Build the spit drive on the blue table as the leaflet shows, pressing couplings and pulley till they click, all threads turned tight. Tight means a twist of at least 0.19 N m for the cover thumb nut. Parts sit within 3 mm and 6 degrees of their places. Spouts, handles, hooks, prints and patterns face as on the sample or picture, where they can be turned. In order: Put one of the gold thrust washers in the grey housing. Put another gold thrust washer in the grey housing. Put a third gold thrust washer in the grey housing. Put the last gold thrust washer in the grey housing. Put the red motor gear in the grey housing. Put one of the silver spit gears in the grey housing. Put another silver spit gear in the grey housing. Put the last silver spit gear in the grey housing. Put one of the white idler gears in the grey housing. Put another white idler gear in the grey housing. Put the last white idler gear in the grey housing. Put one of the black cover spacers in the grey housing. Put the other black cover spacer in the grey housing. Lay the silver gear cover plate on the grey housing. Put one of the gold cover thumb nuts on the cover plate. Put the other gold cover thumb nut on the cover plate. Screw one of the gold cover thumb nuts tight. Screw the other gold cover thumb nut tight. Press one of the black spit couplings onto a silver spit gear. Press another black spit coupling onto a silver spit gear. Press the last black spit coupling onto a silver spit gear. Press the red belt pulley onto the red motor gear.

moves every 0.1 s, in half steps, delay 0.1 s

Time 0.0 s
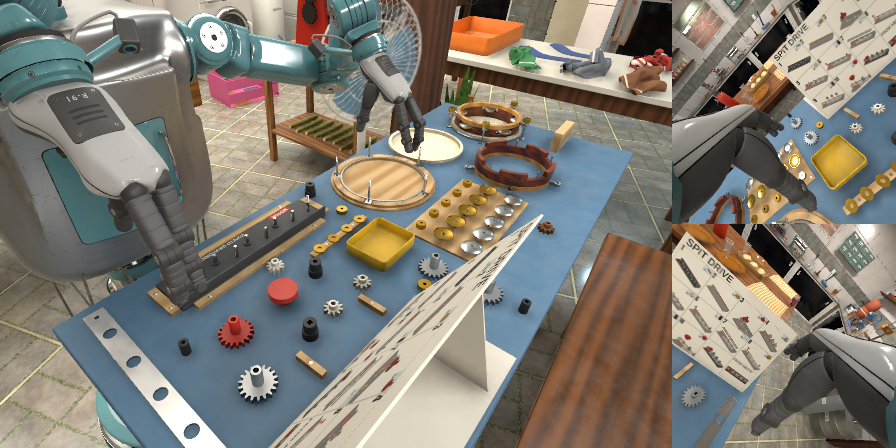C537 R462557313500600500572500431096t515488623i521606624m504606625e380534303 L525580420500600500428500569096t515512623i521394624m504394625e500574496

hold
R500502500 L500502500
Re498496501 Le497498502
Re496492500 Le491492505
Re494488501 L500500500e488488507
R500502500e492484502 Le485486506
Re490482503 Le483484507
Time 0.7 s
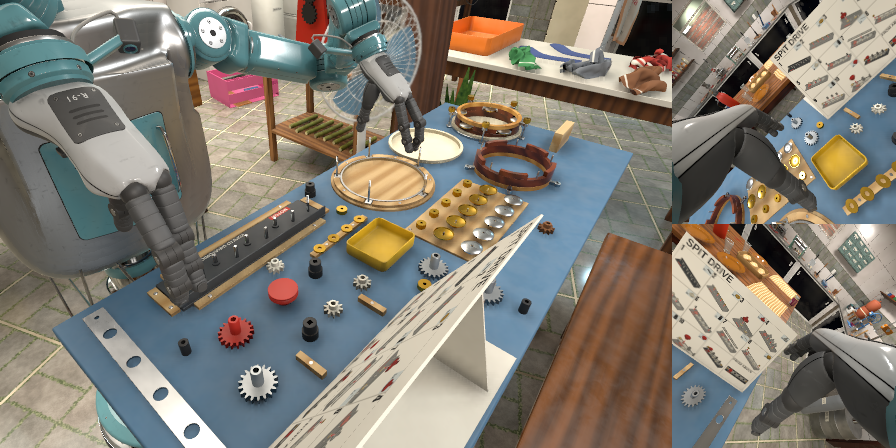C537 R461557314500600500572500431096t515488623i521606624m504606625e379532303 L525580420500600500428500569096t515512623i521394624m504394625e497572497

Re490480503 Le482482508
Re491480505 Le480480509
Re491480505 Le482480508
Re493480504 Le482480508
Re493482504 L500500500e485482506
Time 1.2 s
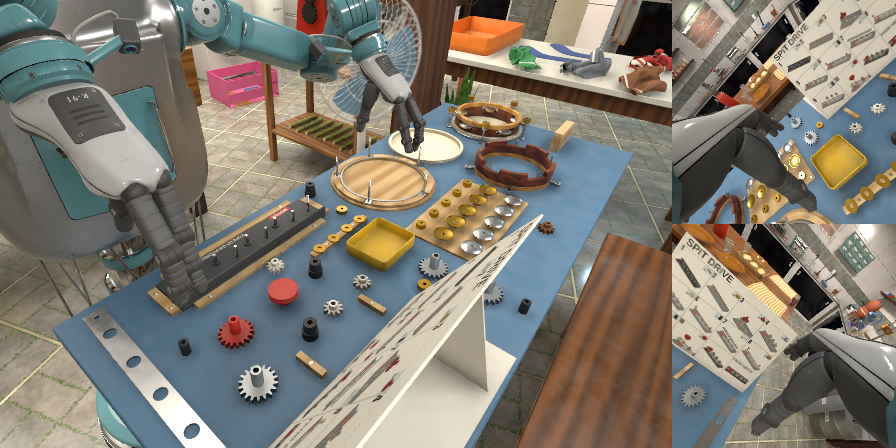C537 R462558313500600500572500431096t515488623i521606624m504606625e377526305 L525580420500600500428500569096t515512623i521394624m504394625e493567499

R500498500e495482503 Le487484505
Re495488503 Le490488503
R500498500 L500498500
hold
hold
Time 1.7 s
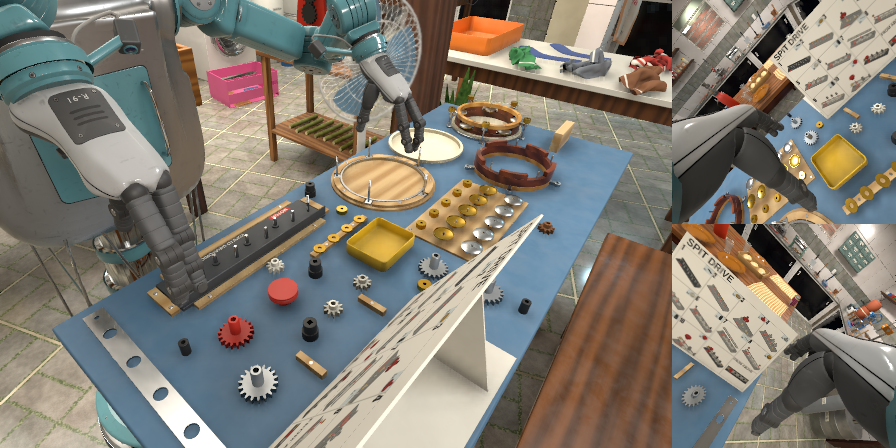C537 R462558314500600500572500431096t515488623i521606624m504606625e376524305 L525580420500600500428500569096t515512623i521394624m504394625e490564500

B499503501
B495513503
B489526506
B483539509
B479548511
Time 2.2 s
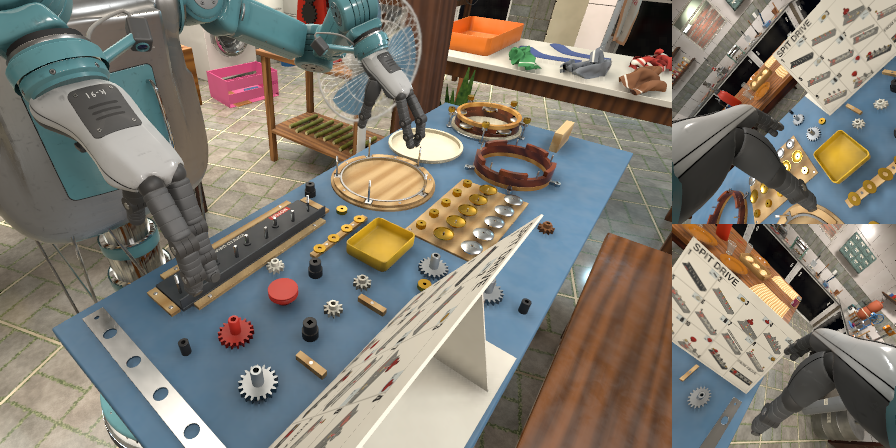C537 R466558322500600500573500432096t515488623i521606624m504606625e382524315 L528580429500600500427500569096t515512623i521394624m504394625e493564512

B478551512
B479548512
B482541510
B487530507
B493516504
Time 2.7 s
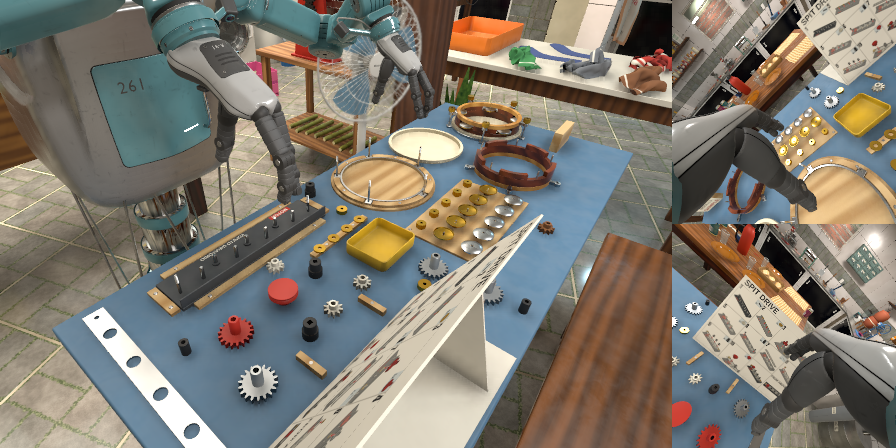C537 R480557353500600500576500435096t515488623i521606624m504606625e396524340 L538580462500600500424500565096t515512623i521394624m504394625e499564541

hold
hold
hold
hold
hold
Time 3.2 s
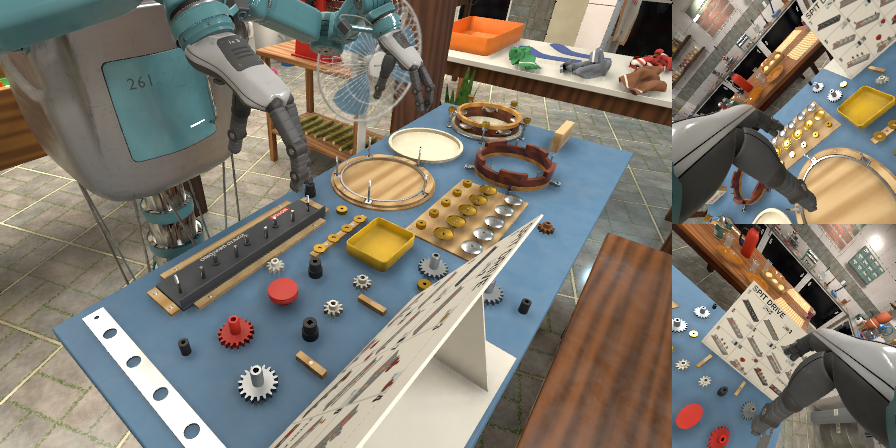C537 R481558354500600500576500435096t515488623i521606624m504606625e396524341 L538580464500600500424500565096t515512623i521394624m504394625e499564542

hold
hold
hold
hold
hold
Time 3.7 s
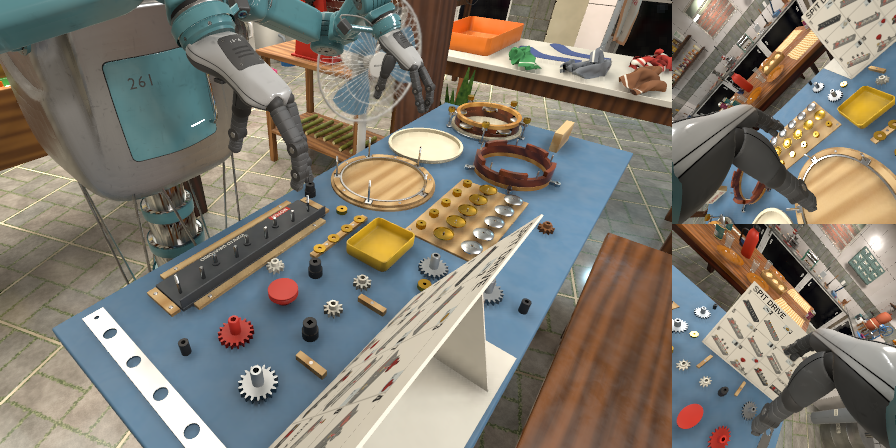C537 R481557355500600500576500435096t515488623i521606624m504606625e396524341 L538580465500600500424500565096t515512623i521394624m504394625e499564543

Li501500500
Li502500500m501500500
Lm502500500
Li502500500
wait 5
Ri501500500
Ri502500500m501500500
Rm502500500
Rm502500500
Ri501500500
hold
hold
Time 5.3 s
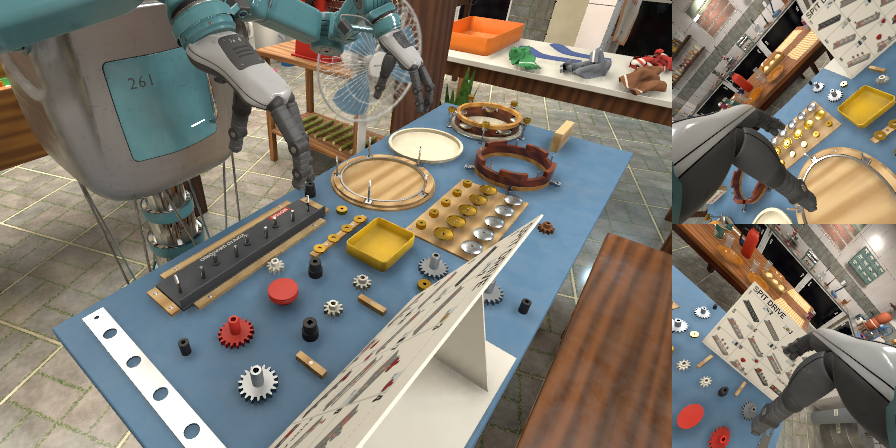C537 R481557355500600500576500435096t515488623i524605624m506606625e396524341 L538580465500600500424500565096t515512623i524395624m506394625e499564543

hold
R504502516t500505501i500492501m500494500
R510504538500498500500t500510501i500486501m500489500
R517512566500496500500t500512501i500486501m500488500
R522522587500494500500t500513500i500489500m500488500
R525534596500494500500t500512500i500489500m500488500
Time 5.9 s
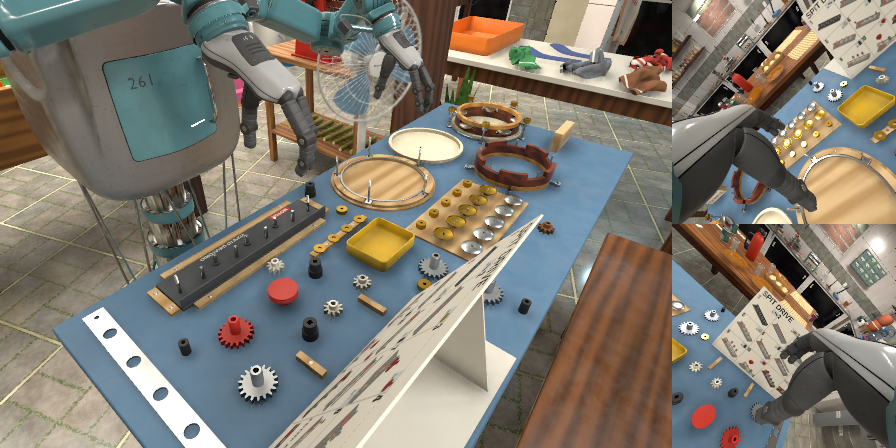C537 R484559365500600500577500436079t515499624i524591626m506595625e400524343 L538580465500600500424500565096t515512623i524395624m506394625e499564543

R526546598500494500500t500512500i500490500m500488500e556514535
R523560593500494500500t500513500i500489500m500488500e556520537
R521568585500494500500t500511500i500488500m500488500
R520578576500494500500t500510500i500489500m500488500
R519586570500494500500t500509500i500494500m500495500
